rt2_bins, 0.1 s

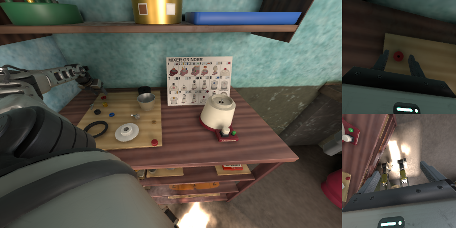R 377 -145 257, 0 0 -100, 0 -100 0, 110. L 281 814 51, 37 34 -86, 67 -74 0, 53. Head 42 42. Camera 103 56 435, 56 50 -66, 66 -75 0

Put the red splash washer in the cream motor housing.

0 128 128 128 128 128 128 0 129 128 126 128 128 128 132 128 128
